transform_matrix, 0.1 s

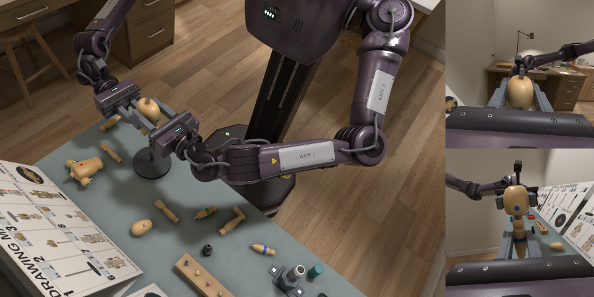R 541 -127 171, 10 99 -4, 100 -10 1, 23. L 542 -104 235, -10 -100 -1, -100 10 0, 46. Base. Camera 887 284 827, -52 -26 -81, -60 79 13
right matrix: -0.002 0.995 0.100 0.541 0.036 -0.100 0.994 -0.127 0.999 0.005 -0.035 0.171; gripper: 0.023
left matrix: 0.002 -0.995 -0.099 0.542 -0.005 0.099 -0.995 -0.104 1.000 0.002 -0.005 0.235; gripper: 0.046
base: 0.000 0.000 0.000

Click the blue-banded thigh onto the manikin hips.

right matrix: -0.001 0.995 0.100 0.541 0.027 -0.100 0.995 -0.126 1.000 0.003 -0.026 0.176; gripper: 0.000
left matrix: 0.003 -0.995 -0.100 0.542 -0.005 0.100 -0.995 -0.104 1.000 0.003 -0.005 0.234; gripper: 0.037
